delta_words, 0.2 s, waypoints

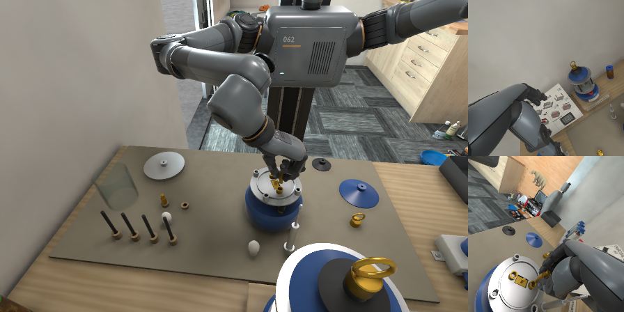R 106 382 372, 4 100 0, 100 -4 6, 5, tips 17 34 123, 25 59 125, 6 53 124, -14 43 56. L 323 62 316, 0 100 1, 8 -1 100, 96, tips 17 13 122, 29 -106 123, 6 -107 125, -18 -107 121. Base. Camera 562, -1 66 75, 100 2 0

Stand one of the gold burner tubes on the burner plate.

R left 1 down 9 near 1 tipaway 0 close 5t502511497i499491497m500499498r500500500 L right 0
